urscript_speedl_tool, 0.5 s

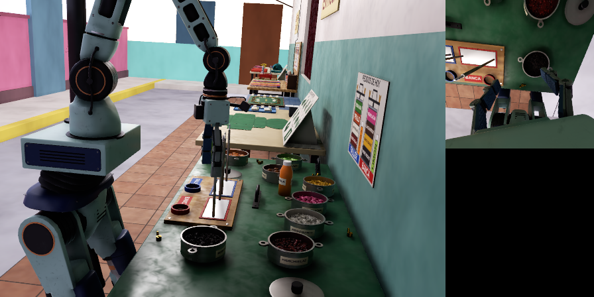R -15 324 1074, -1 100 1, 25 1 -97, 103. Base. Camera 548, 1 25 97, 100 -5 0

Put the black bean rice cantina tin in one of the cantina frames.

speedl(in_tool([-0.043, 0.108, 0.205, 0.00, 0.00, -0.33]), a=5)
rq_move(0)
set_base([0.000, 0.000, 0.000])
